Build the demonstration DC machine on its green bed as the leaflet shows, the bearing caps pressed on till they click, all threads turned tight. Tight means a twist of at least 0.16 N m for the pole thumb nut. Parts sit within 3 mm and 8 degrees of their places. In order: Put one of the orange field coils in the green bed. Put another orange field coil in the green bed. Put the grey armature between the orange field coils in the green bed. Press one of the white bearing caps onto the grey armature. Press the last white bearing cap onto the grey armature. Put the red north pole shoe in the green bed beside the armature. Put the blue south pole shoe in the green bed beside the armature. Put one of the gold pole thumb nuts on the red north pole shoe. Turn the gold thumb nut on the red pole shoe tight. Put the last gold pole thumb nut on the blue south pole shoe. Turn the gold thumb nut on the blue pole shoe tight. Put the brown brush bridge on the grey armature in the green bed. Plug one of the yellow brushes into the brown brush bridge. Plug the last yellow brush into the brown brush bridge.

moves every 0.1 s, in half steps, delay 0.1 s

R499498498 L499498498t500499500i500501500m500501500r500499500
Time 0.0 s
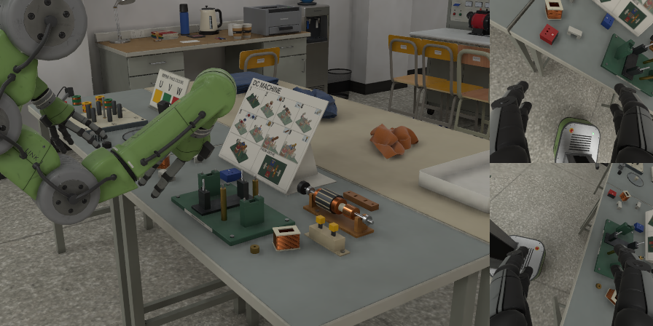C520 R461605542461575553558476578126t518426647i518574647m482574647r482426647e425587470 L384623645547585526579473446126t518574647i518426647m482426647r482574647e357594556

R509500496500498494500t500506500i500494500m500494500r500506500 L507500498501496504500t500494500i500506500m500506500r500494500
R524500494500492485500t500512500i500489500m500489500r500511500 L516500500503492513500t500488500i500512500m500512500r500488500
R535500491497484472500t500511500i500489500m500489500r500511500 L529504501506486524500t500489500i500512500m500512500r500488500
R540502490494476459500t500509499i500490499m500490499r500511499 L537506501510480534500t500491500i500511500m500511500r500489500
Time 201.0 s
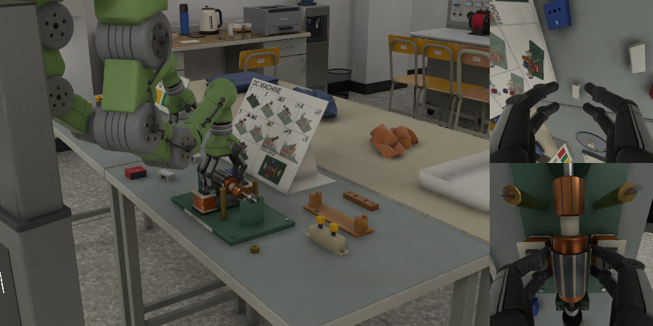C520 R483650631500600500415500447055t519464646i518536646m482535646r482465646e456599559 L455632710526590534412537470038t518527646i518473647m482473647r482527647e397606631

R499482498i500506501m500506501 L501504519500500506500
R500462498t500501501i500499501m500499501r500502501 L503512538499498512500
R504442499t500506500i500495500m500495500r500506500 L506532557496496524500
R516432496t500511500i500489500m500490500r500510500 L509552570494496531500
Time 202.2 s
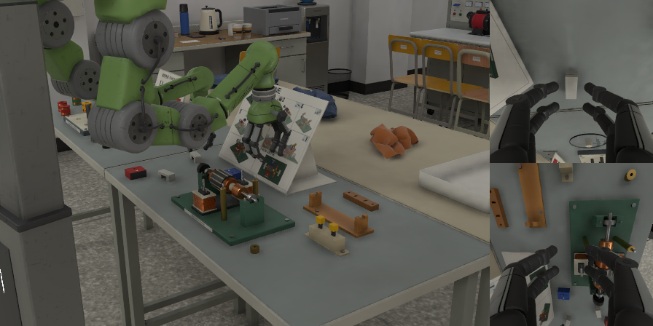C520 R518622618507599508416510447041t519471647i518529647m482529647r482471647e466585558 L456654732489596528407500463038t518527646i518473647m482473647r482527647e415592654

R585464443502502490500
R582464439503502488500
R580462432501500488500
R575460426501500490500
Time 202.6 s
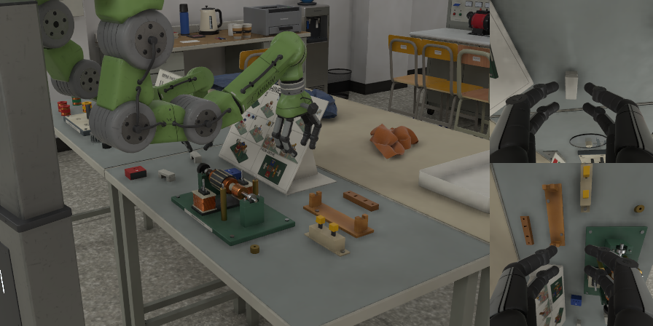C520 R538615606514599510416517448041t519471647i518529647m482529647r482471647e472582555 L457654732489596528407500463038t518527646i518473647m482473647r482527647e415593654

R569462423501502490500e527492484
R564464419499502487500e525496484
R561462417497502487500e523492481
R555462413497500489500e523492481
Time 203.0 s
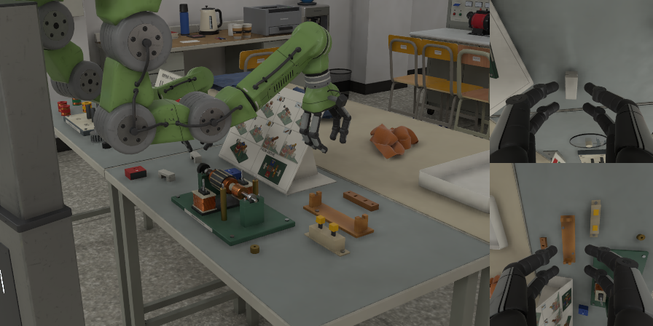C520 R553606588522597510417524449041t519471647i518529647m482529647r482471647e477580551 L457654732489595528407500463038t518527646i518473647m482473647r482527647e415593654

R550464410497500489500e522494479
R545464406495502488500e519490476
R539464405494502490500e517488475
R534464401494502490500e521498476 Le501494502
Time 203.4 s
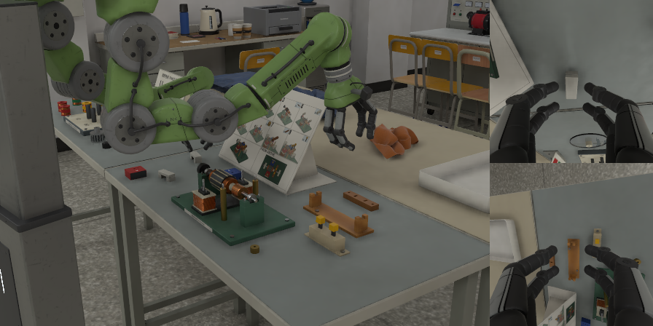C520 R564599568529595507419528449041t519471647i518529647m482529647r482471647e481578545 L457654732489595528407500463038t518527646i518473647m482473647r482527647e415593654

R530466400492502490500e519500474
R524468399490502489500
R518468397490502489500
R513470394490502491500e512498470
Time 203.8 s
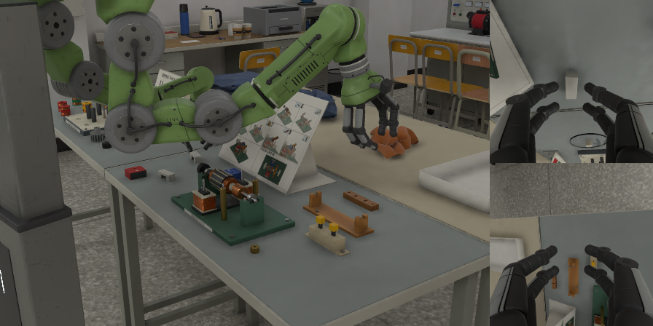C520 R571592546536593502421532448041t519471647i518529647m482529647r482471647e484577539 L457654732489595528407500463038t518527646i518473647m482473647r482527647e415593654

R509472393490504491500e512500470 Le501502502
R505476394489504493500e504496470
R498480396489502493500e500496469
R492490401491502496500e499504471 Le501498502
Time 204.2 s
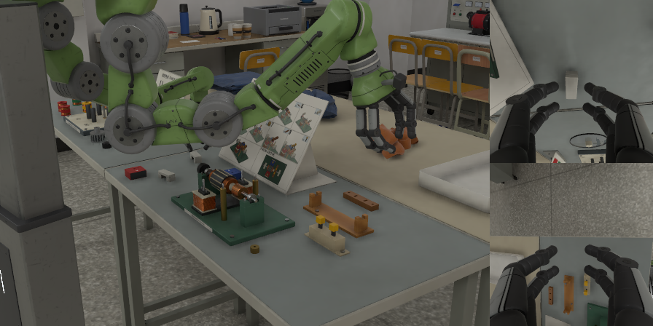C520 R573586522541591494422532447041t519471647i518529647m482529647r482471647e485576532 L457654732489595528407500463038t518527646i518473647m482473647r482527647e415593654

R490508425495502497500
R492520450
R496516476
R498504493498500500500
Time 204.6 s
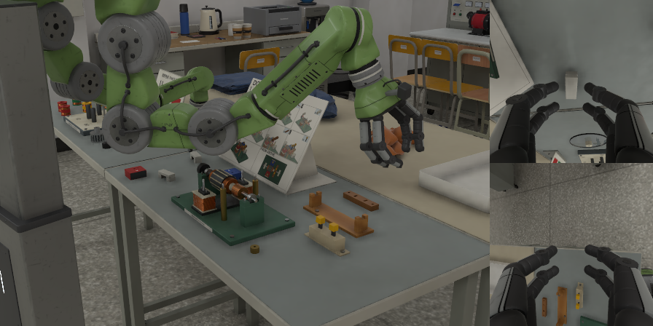C520 R572589510543590492422532447041t519471647i518529647m482529647r482471647e484579528 L457654732489595528407500463038t518527646i518473647m482473647r482527647e415593654

hold
hold
hold
hold
hold
